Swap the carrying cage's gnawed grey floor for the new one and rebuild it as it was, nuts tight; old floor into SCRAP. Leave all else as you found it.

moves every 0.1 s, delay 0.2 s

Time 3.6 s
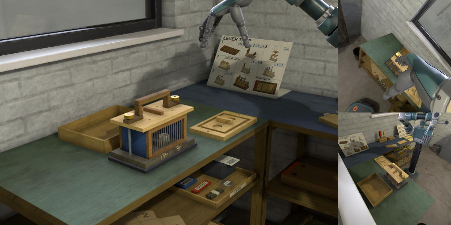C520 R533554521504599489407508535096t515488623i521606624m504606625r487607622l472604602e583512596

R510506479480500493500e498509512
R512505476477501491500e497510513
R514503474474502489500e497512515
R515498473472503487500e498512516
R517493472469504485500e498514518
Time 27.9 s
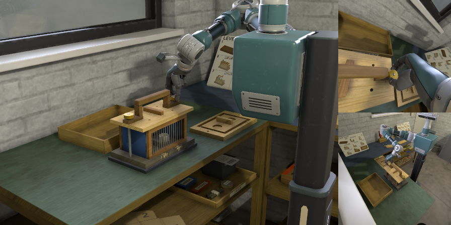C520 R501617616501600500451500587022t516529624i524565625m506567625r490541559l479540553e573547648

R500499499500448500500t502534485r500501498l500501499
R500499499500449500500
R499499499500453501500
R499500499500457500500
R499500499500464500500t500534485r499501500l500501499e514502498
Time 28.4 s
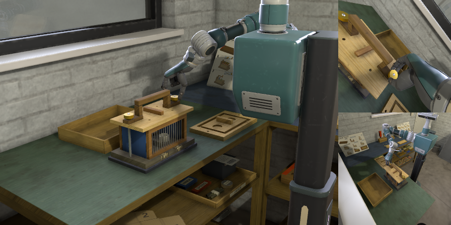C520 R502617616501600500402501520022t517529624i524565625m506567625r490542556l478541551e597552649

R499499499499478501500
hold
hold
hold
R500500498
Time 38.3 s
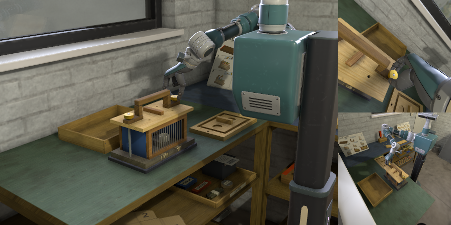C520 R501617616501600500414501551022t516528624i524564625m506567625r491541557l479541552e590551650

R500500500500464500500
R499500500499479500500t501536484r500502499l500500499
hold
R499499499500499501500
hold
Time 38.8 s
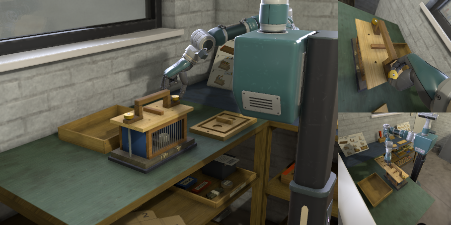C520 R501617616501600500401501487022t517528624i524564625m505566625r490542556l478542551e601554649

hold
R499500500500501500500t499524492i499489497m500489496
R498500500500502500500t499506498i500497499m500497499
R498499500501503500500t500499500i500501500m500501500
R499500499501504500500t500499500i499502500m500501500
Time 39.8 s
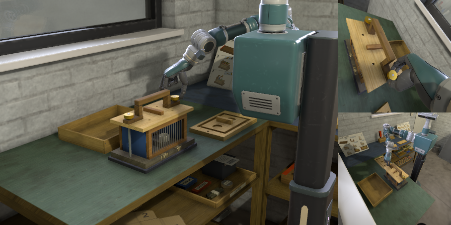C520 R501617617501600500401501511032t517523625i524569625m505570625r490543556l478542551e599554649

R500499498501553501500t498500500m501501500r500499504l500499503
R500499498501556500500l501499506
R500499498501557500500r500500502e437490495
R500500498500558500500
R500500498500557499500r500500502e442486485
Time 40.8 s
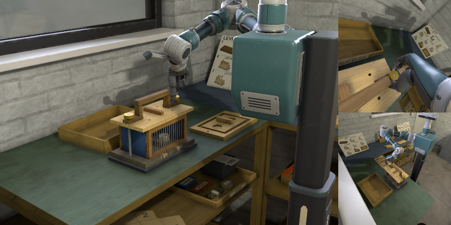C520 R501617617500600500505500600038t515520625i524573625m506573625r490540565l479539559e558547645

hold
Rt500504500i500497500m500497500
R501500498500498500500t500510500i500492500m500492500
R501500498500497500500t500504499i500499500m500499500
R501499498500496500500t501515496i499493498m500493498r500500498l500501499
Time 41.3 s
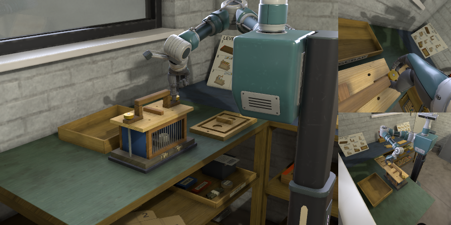C520 R501617617500600500504500600031t515524625i524570625m506570625r490540566l479539559e558547645

R500499498501496500500t503527490i498488496m499488495r500500497l500500497
R500499499501494500500t504535485i498483495m499483493
R500499499500490500500r500500497l501500497
R501499499500485500500i498484495m500483493r500500497
R501499500500480500500l501501498
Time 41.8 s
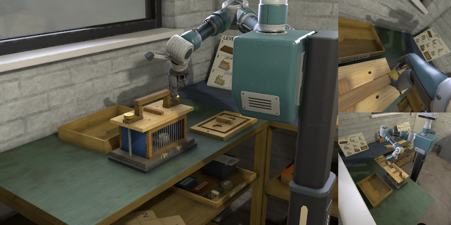C520 R501617616500600500494500600023t516529623i523566624m506568624r490540562l479539556e560547645

R500499500500476500500t501533485r500500497l500500498e525498506
R500499499500472500500l500500498
R500499499500467500500
R500499500500458500500i498485495r500501498l500501498
R500499500500451500500e559511506
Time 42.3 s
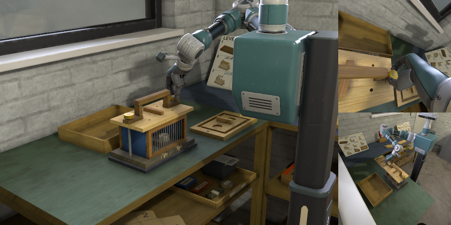C520 R501617616501600500451501587023t517529623i523566624m506567624r491540559l479539553e573547648

R500499500500448500500
R499499500500448500500r499501499l500501499
R499500500500452501500e539508497
R499500500500457501500
R499500500500464501500t500534486r500501499l500501500
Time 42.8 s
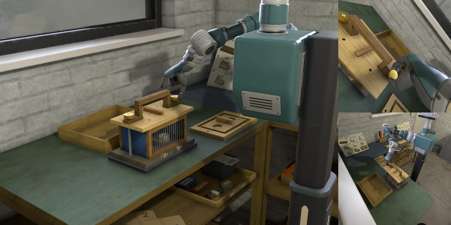C520 R502617616501600500402501520023t517529624i523565624m507567624r490542557l478541551e597552649

R498499500500479501500
R498499500500492501500
hold
hold
R500500499500500500500t499534485m499485494
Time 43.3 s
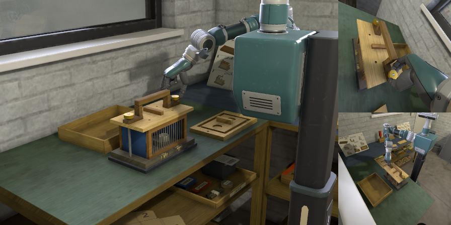C520 R502617616500600500401500487023t517528624i523565624m507567624r490543556l478542551e601553649

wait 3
R499500499500501500500t498526490i499489497m500488496
R498500499500502500500t499509498i500496499m500496499
R498500499501503500500t500499500i500501500m500501500
R499500499501504500500t500499500m500501500
R499500499500508500500t500499500i499502500m500502500
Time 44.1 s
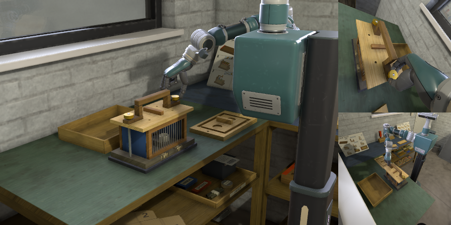C520 R501617616500600500401500489025t517526624i524566624m506567625r490543556l478542551e601553649

R500500498500515500500t500499500i500503500m500503500
R500500498500528500500t499496499i500506500m500505500r500499501l500499501e492508502
R500499497500539500500t499495499i500506500m500503500r500497503l500500503
R500499498500548501500t498496500i500503500r500498506l501498505
R500498498501554501500t499499501i500500501l500499503
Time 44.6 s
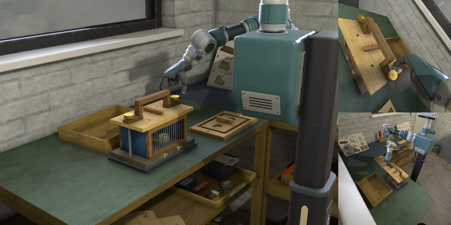C520 R501617617501600499403501526036t517521624i523572625m506572625r490541557l478541552e597555650

R500499498501557500500m500501501r500500503l501498505e440490499
R499500498501557500500r500500502
R500500498501557500500t499501500r500500502e437494490
R501500498500557499500r500500502e443485485
R501499498500544499500r500500502l500500501e459480485
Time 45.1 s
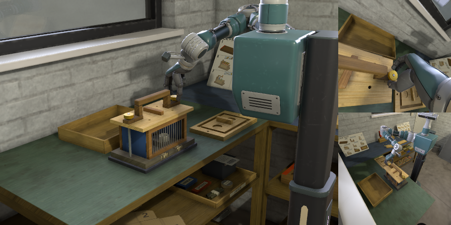C520 R501617617499600500467500594038t515520625i523573626m506573626r490540563l479539559e569552648

R501498498501522499500r500500502
hold
hold
hold
hold
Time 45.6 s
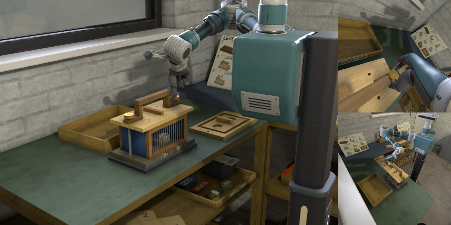C520 R501617617500600500505500600037t515521624i523572626m506573626r490540566l479539560e558547644

R500500498500499500500t500504500i500496500m500496500
R500500499500498500500t500509500i500494500m500490500
R501500499500497500500t500507500i500494500m500494500
R500499499500497500500t500505500i500494500m500499499
R500499498500496500500t501507498i500496499m500495498
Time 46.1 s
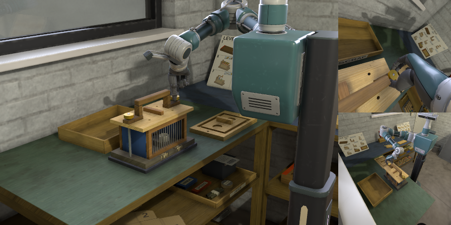C520 R501617617500600500503500600027t515526625i524568626m506568626r490540566l479539560e558547645

R500500498500494500500t502521493i499490496m500488495r500501498l500500498
R501500498500489500500t503527490i498487495m499485494r500500497l501500497
R501499498500485500500t502526491r500500497
R501499499500480500500i498488497m500485495r500500497l501501497
R500499499500476500500t500525491r500500497e524498506
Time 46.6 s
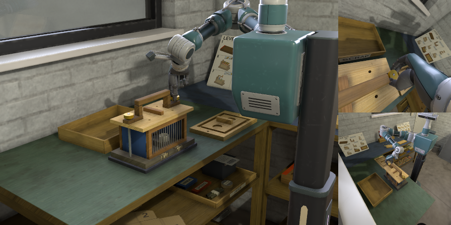C520 R501617617500600500491500600023t516528624i524566625m506567625r490540564l479539557e560547645

R500499499500472500500m500486495r500500497l500500498
R500499498500467500500r500500497l500500498
R500499499500459500500
R500499499500451500500t500526491r500501497l500501498e559510506
R501499499500448500500t500528489i498488496m500486494l500501498
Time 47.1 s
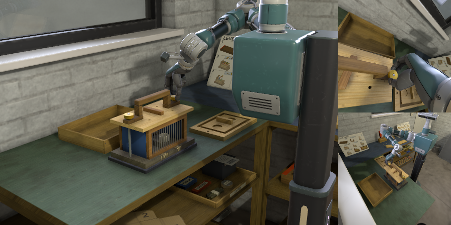C520 R501617616501600500445501583023t517528624i524565625m506567625r490540559l479540554e573547648

R500500499500449500500t500533486i498486495m500483493
R500500499500453500500t501536484i498484494m500482492r499501499l500501499
R500500499500457500500l500501499e525504497
R499500499499464500500t500536484r500501499
R499499499499479501500r500502499
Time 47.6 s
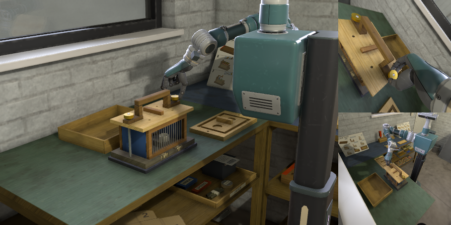C520 R501617616501600501401501512022t517528624i524564625m506566625r490541557l478541551e597552649

hold
R499500499500499500500
hold
hold
R499500499500501500500t499525491i498490497m500488495
R499499500501502500500t500506498i500498499m500497499
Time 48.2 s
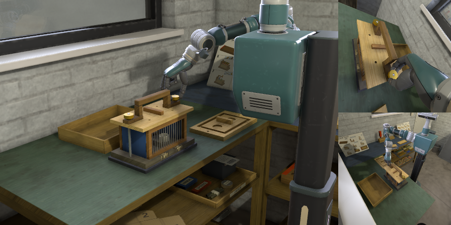C520 R501617616500600500401500487022t517528624i524564625m506566625r490543556l478542551e601553649

R499499500501503500500t500499500i500501500m500501500
R499500500501504500500t500499500i500501500m500501500
R499500499500509500500t499499500i500502500m500502500
R500500499500515499500t499499500i500502500m500503500
R501500498500527499500t499495499i500507500m500506500r500499502l500499501e492505502
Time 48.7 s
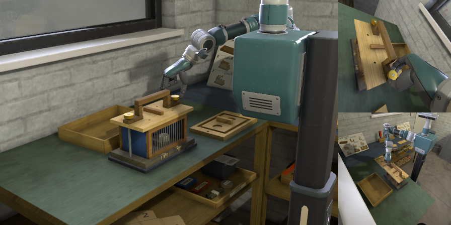C520 R501617617499600500400499491028t518524625i524566625m506567625r490543556l478542551e601553649

R501500497500538500500t498495499m500504500r500496504l501497503
R500499497500547500500t498497500i499504500r500499505l501498505
R499499498500553500500t499500500r500499503
R499499498500556500500r500501504l500500502
R500500498501557500500r500501503l500500502e437491495
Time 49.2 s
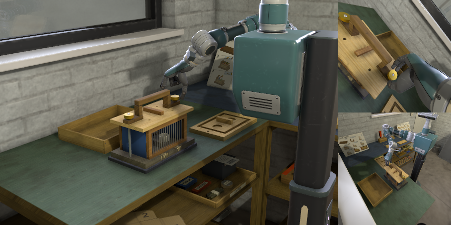C520 R501617617500600499413501549039t515519624i524573625m506573625r490541560l479539555e588553650

R500499499501557500500r500501503
R501500498501558499500r500500502l500500502e442491487
R501500498501546499500e457487487
R501499498501524499500r500499501l500500502
Rr500499501
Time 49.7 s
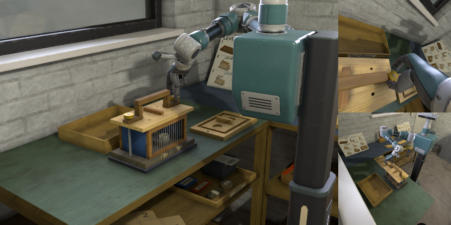C520 R501617617499600500494500600038t515520624i523573625m506573625r490542564l478539558e560548645

Rl501500501
hold
Rr500500501
Rt500502500i500498500m500497500
R500499498500499500500t500508500i500493500m500492500
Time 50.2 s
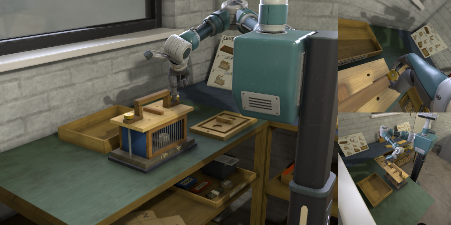C520 R501617617500600500505500600038t515520624i523573625m506573625r490540566l479539559e558547645

R501499498500498500500t499511500i500489500m500495500
R501499499500497500500m500498500
R501500498500497500500t500506498i500500499m500495497r500500499l500500499
R501500498500496500500t502520493i499495497m499488495r500500497l500500498
R501500499500494500500t502523492i498492497m499487495l501500497
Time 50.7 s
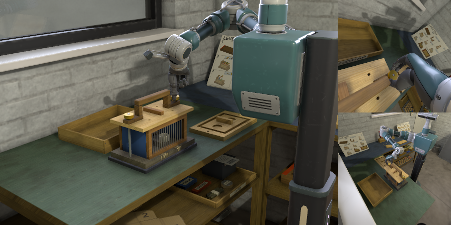C520 R501617617500600500502500600026t515526625i524566626m506568626r490540566l479539559e559547645

R501499499500489500500t502524492i498489497m500485495r500500497
R500499499500485500500t501525491i499489497m500484494r500500497l501500497
R500499499500481500500t500523492m500486495r500500497
R500499499501477500500i499491498r500500497l500500498e521499505
R500499499501471500500r500500497l500500498
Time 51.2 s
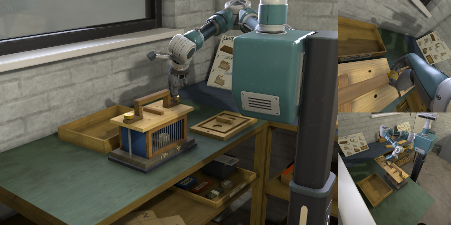C520 R501617617500600500488500599023t517528624i523565624m506566625r490540562l479539556e562547646

R500499499500466500500t500527490i498490497m500485494l500500498
R500499499499458500500t500531488i498488496m500483493r500501497l500501498e550507507
R500500499500452500500t500534485i498486495m499482492
R500500499500449500500l500501499
R501500500500449500500r499501499l500501499e553511499
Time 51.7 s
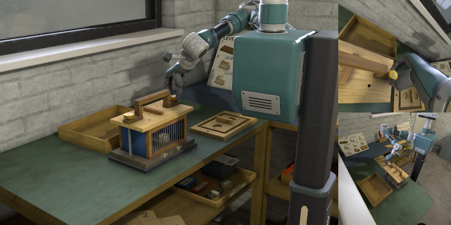C520 R501617617501600500431501573023t517527624i523565624m506566625r491541557l479540552e584549650

R500500500500452501500
R500500500500457500500
R499500501499464500500r500502499l500501500
R499500501499479500500
Rt498533486
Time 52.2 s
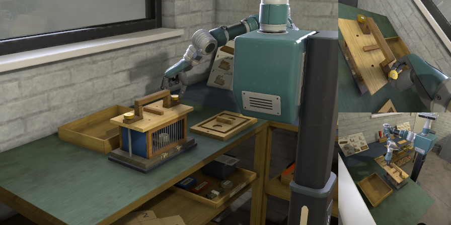C520 R502617616501600501400501499022t518529624i524565624m504566625r490542556l478541551e600553649

hold
R499500500500500500500
Rt496533486m501483493
hold
R500500499t495533486
hold
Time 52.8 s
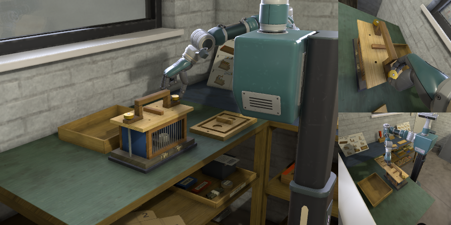C520 R501617616500600500401500486022t519528624i523565624m505565625r490543556l478542551e601554649

hold
hold
Rt496526491i499490497m500487495
R499500500t498509498i500496499m500495499
Rt500499500i500501500m500501500
R499500500
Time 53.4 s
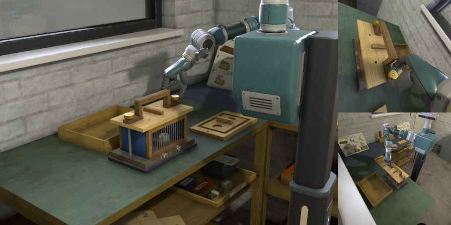C520 R501617616500600500401500486023t518528624i524565624m506566625r490543556l478542551e601554649

Rt499499500i499502500m500502500
Rt499499500i500502500m500502500
Rt499495499i500506500m500506500r500499501l500499501
Rt497495500i500508501m500505500r500499502l500500503
Rt496496500i500505501r500498506l500499504
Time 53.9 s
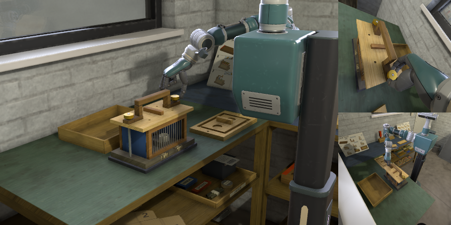C520 R501617617500600500401500486031t519523624i524569625m506570625r490543556l478542551e601554649

Rt497499500i500501500r500499504l501497504
R500499498500501500500i500498500r500499507l501498505
R500499499500503500500t500501500r500499505
R500500500500509500500r500499503
R497500505500523500500r500500502l500500501e498510502
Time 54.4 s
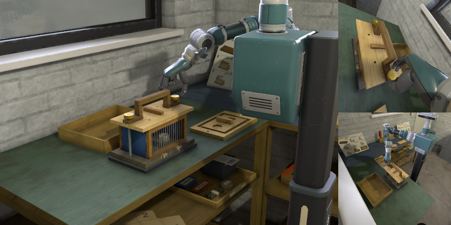C520 R501617617501600500401500488038t515520624i524573625m506573625r490541564l479539558e601553649

R494500510501537500500r500500501e487513503
R493500514501548500500e477506504
R493499515501552501500e467497503
R493498513501544501500e467494502
R491498509501531501500t502504500e472495501
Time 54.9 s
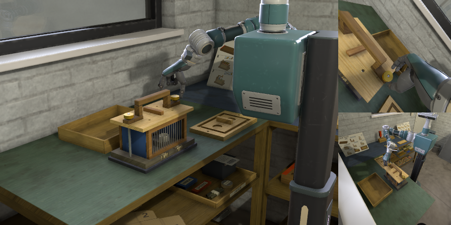C520 R499617623501600500414501550040t513518624i524573625m506573625r490540566l478539559e592556650

R489499503500517500500t505506500
R486499497500507500500
R487499490t508504501
R490500485t508500501
R497500482t507497501
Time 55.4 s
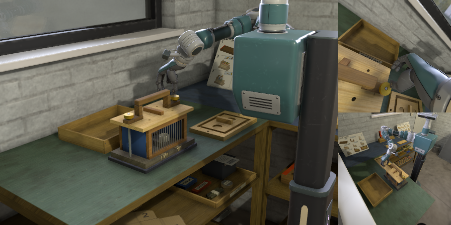C520 R493617625500600500432500573032t512525624i524573625m506573625r490540566l478539559e580554650

R503500482t505495501
R509499486t501495500
R513500490t498495500
R515500495t496497500
R515500501t495497500
